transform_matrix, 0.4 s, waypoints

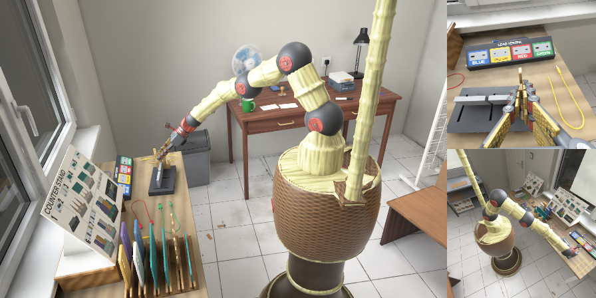R 737 -403 14, 70 8 -71, 10 -99 0, 4. Base. Camera 325 1002 871, 5 -86 -51, -100 -3 -6
matrix: 0.702 0.104 0.704 0.737 0.071 -0.995 0.077 -0.403 0.708 -0.004 -0.706 0.014; gripper: 0.004
base: 0.000 0.000 0.000

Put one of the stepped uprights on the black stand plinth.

matrix: 0.699 0.105 0.707 0.737 0.070 -0.994 0.079 -0.402 0.711 -0.006 -0.703 0.010; gripper: 0.000
